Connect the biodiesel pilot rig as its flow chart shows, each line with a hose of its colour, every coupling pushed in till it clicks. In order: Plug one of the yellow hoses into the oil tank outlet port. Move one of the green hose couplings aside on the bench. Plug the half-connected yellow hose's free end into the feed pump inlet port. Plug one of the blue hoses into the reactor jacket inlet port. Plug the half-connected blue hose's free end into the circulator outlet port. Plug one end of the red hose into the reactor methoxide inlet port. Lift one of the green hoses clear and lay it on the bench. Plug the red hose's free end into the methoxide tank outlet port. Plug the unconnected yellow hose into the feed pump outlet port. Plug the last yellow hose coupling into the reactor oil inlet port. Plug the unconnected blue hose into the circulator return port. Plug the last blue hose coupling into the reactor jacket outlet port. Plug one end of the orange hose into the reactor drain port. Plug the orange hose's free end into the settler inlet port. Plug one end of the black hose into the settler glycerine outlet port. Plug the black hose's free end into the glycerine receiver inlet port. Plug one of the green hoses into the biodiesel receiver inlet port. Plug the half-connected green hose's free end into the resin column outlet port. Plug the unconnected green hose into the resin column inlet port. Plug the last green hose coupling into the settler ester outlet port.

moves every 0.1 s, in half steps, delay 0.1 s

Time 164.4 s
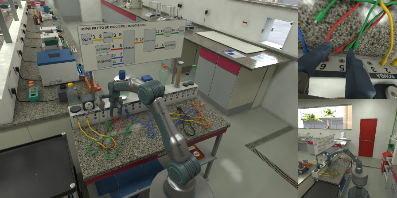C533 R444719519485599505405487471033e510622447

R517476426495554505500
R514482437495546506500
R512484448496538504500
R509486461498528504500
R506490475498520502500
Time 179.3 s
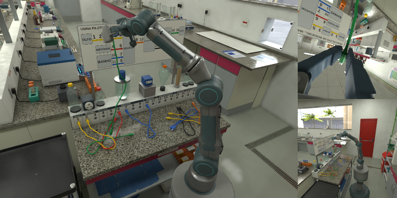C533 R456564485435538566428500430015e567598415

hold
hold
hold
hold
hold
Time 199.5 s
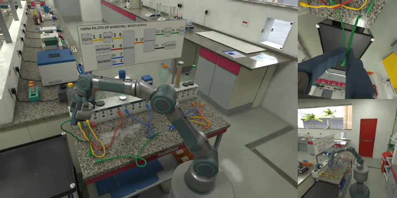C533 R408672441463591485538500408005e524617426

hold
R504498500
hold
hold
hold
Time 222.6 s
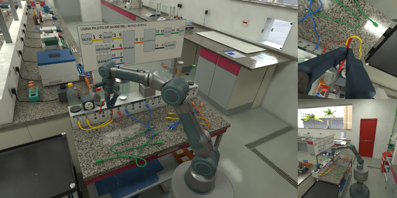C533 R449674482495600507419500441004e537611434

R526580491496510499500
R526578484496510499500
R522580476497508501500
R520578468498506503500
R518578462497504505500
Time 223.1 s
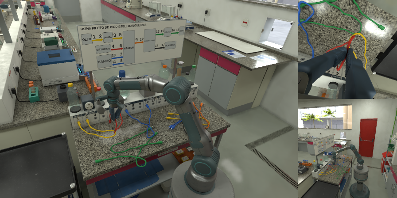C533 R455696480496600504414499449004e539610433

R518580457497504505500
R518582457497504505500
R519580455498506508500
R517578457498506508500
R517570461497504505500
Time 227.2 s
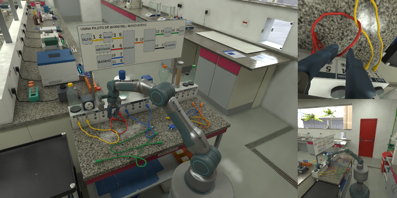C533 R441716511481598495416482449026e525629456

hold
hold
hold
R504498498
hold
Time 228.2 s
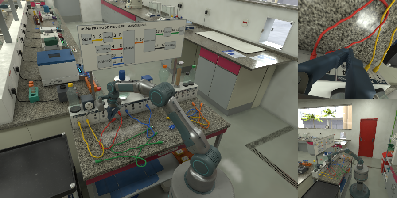C533 R441718511482598495416482449000e524630457

hold
R499500497500510500526
R494504494500522500500
R487510487502536501500
R481516485501548503500
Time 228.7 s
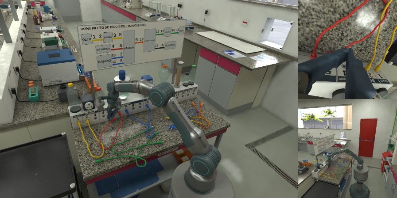C533 R440718511481598496412482455005e524630456

R479518484501556503500
R480518485499560502500
R479516483502556502500
R483514486502548504500
R488512486500540504500
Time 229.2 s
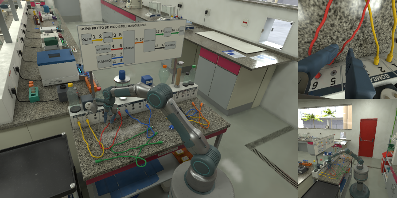C533 R435723507481598505402481496026e521630452

R491512489500534502500
R493518491500526500500
R493528493500520500500
R496538499500512502500
R499544502501506502500
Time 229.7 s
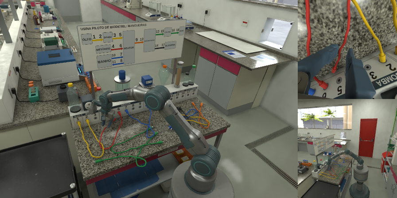C533 R431729505482598511406480528026e518632450

R501540504
R501528502
R502512499
hold
hold
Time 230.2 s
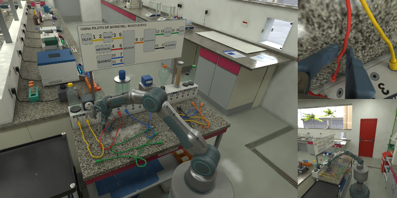C533 R430738505482598512407479531026e515635452

hold
hold
R510500497500500500474
R515500495
hold
hold
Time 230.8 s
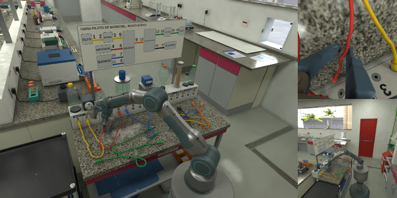C533 R432739505482598512407479531025e516634452

R502498499
hold
hold
hold
R501496497502500499517
R501494497
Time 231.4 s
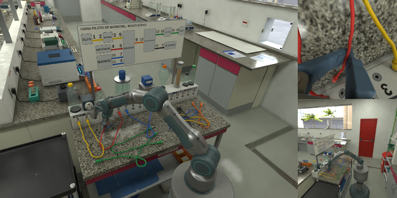C533 R432739505482598512407479531000e516634452

R502490499
R504488501
hold
hold
hold
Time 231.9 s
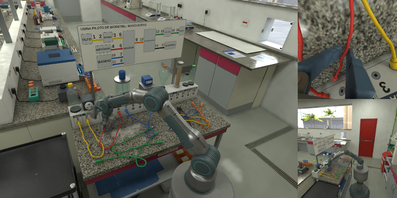C533 R432737505482598512407479531017e516634451

R501484497
R501472497
R502474499
hold
R502498499
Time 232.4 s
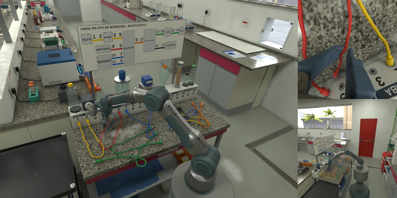C533 R432734505482598512407479531017e517632451

hold
hold
hold
R504496499500500500483
hold
hold
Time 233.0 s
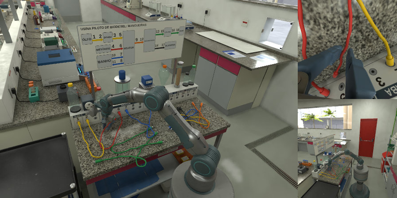C533 R432734505483598512407480531017e517633451

hold
hold
hold
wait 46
R507496483500490500500
R513496467499480498500
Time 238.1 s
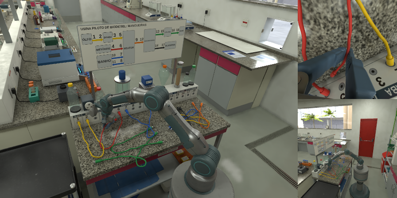C533 R432734505483598512407480531005e517633451

R520496453499470496500
R524498447499464494500
R527502448497460496500
R529502454498458498500
R531504461498458498500
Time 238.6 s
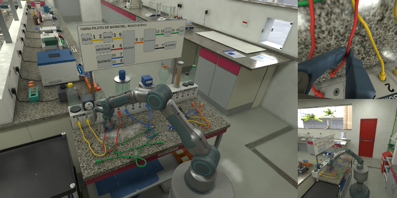C533 R436734494483598507402482505005e520627446

R531506465500460498500
R532508465500460498500
R533508467498460500500
R531506469498464499500
R528506474498468499500
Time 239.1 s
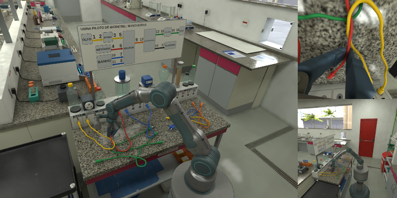C533 R444737485482598501406483469005e525622444

R522502479500474500500
R516502485500482500500
R509500491
hold
hold
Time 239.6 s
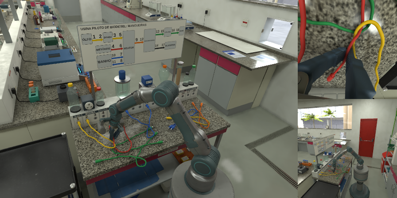C533 R448738481482598497414483452005e527620443

hold
R500496496498500499540
R497496494498500499540
R491496492500500500540
R489494491502500501526
R492494493
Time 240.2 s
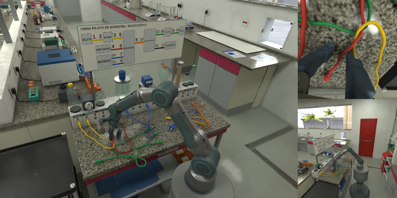C533 R447738480482598496414483452047e526621443

R498496496500500500500
hold
hold
R503496499
R503488499
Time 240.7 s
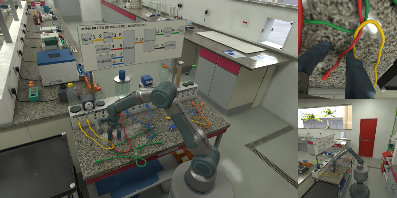C533 R446738479483598496414483452050e525621442

R502472501
R501454505
R499442518
R493438535500502500500
R487448562500504500500
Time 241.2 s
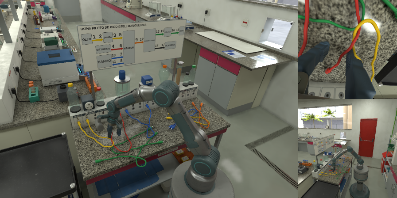C533 R445730481482598497414483452050e528619442

R483466581500504500500
R483482587500504500500
R484494578499504502500
R488500564501504503500
R491502550
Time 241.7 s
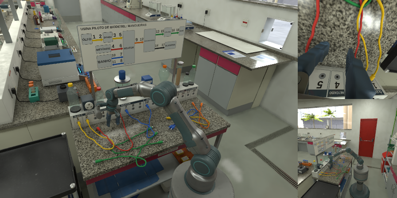C533 R441723500482598496413483455050e525625451

R495502536502502501500
R497502523
hold
hold
hold
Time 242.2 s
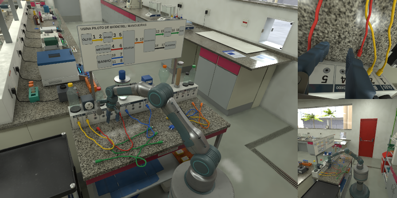C533 R439724508482598497412482456050e522631456

hold
R488492498500496500476
R471488496500492500500
R453486491500486500500
R444488490500482500500
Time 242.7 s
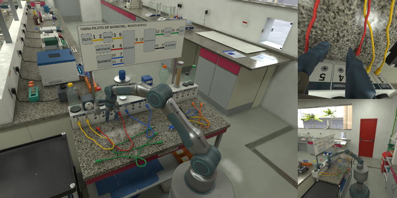C533 R436723508482598497413482453048e521632456

R446488489502482501500
R455492492501484503500
R467494492499488502500
R476496495499492502500
hold
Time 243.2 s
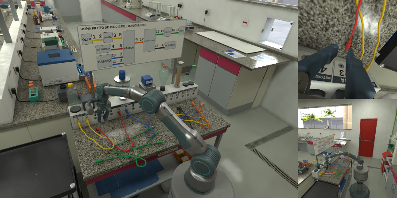C533 R423721506482598494421482442026e512643457

hold
hold
hold
R501498498
hold
R502500497
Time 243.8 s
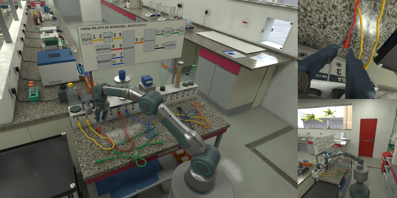C533 R421721506482598494422482440026e511644457

R500512490495498496500
R496528482491496493500
R491544475487496490500
R493550474488496490500
R496548476489498491500
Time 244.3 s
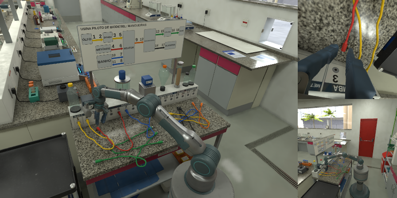C533 R420726503486598488422482440026e508651459

R498544483494498495500
R500538490497500497500
R504532495
R504524498
R503516500
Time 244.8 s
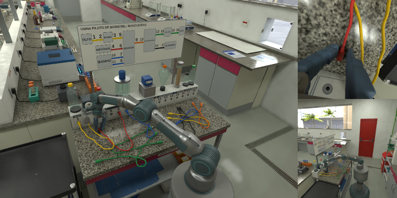C533 R419738500492598482422483440026e504660460

hold
hold
hold
R503502497499498502474
hold
hold
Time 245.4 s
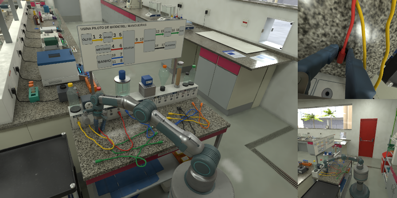C533 R419740500492598483422483440026e503661460

R501502498
hold
hold
hold
hold
R503482497
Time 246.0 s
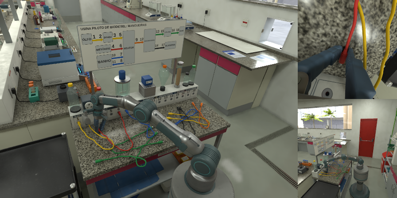C533 R419740500491598482422482440016e503661461

R505460497501502498500
R509442502504504498500
R516444508508506499500
R531460522514512499500
R541476538521518496500
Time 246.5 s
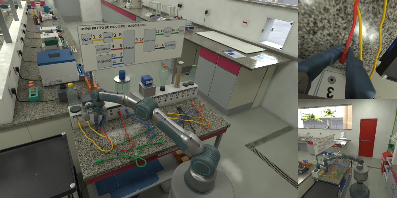C533 R421731501491599486420485442016e505656459

R543492552526522495500
R534502560526520494500
R525506551520516494500
R518506538514510496500
R510500519
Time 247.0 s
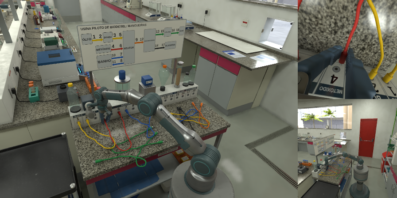C533 R429730514496600506411499454016e509648458

R506496505503502499500
hold
hold
hold
hold
R501496503500498500500
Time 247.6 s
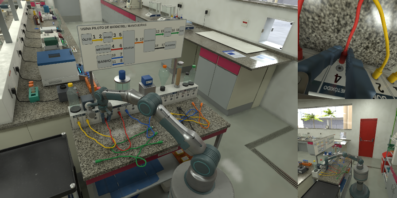C533 R430731516496600508410500455016e509648458

R499494506
R499496511500498500500
R498496512
R496496512
R496496512
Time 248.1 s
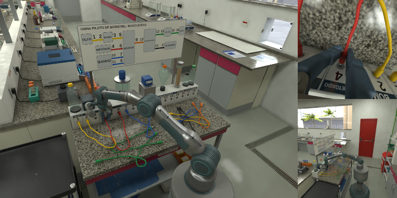C533 R429730518496600508411501454016e509650460

R495496513
R494496515
R493498517
R493498517
R494498517
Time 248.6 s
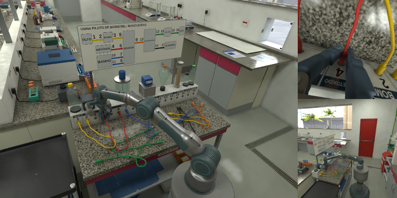C533 R427730521497600507411501455016e507656462

hold
R499498506
R501498503
hold
hold
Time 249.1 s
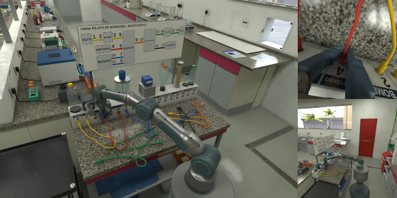C533 R427730522497600508411501454016e506658463

R502498501500500500510
R503498499
R501498498
R500498496
hold
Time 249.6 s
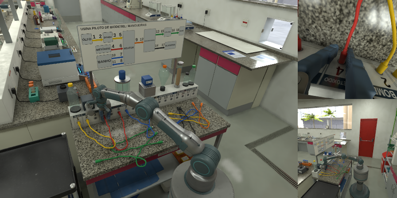C533 R426731522497600507411501455026e506658463

hold
hold
hold
R503496499
hold
hold
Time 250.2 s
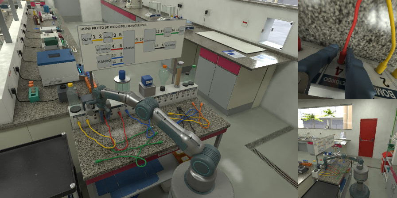C533 R426730522497600508411501454026e506658462

hold
hold
hold
R505496496
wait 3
R508480493
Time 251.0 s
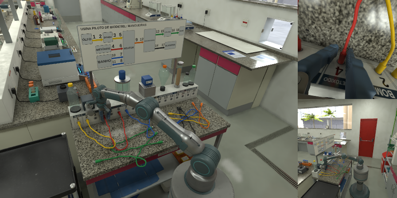C533 R426730521497600508411501454026e506657462

R514460487
R532442483
R551442484
R581452492
R605464498499500502500
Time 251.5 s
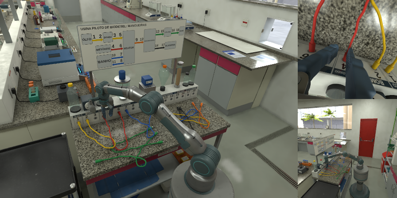C533 R434720518497600508411501454026e511646459

R622472500
R626472500500500500500
R628472501
R627472503501500498500
R627472503
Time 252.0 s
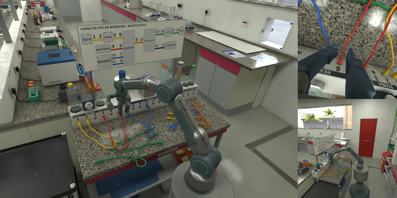C533 R464713519495600508411500454026e532622454

R628474501
R628474502500502500500
R627472503
R627472503
R629474503
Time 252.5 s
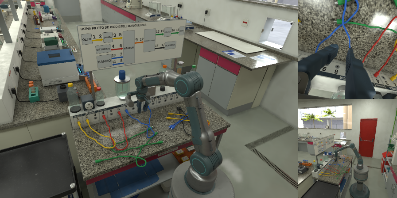C533 R497707520494599509411499455026e553608446

R629474503
R629472503
R626472504
R622474504501502498500
R611478503
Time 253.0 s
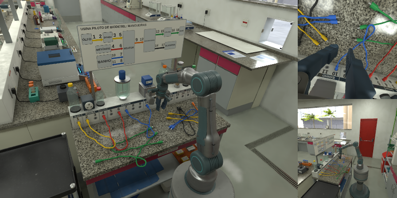C533 R529701520494599509411499455026e569601437

R600480502
R582482501
R566484502
R547488501
R533490501
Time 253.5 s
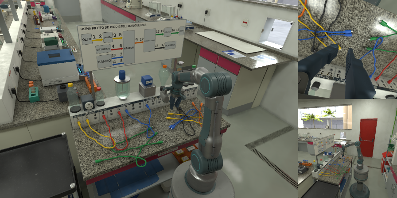C533 R551697521494599509410499455026e577598430

hold
R504496500
hold
R501498498
hold
hold
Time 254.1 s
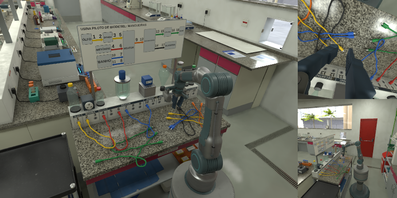C533 R554697521495599509410499456026e578598429

hold
hold
R496498498
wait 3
B500499500
B501493500
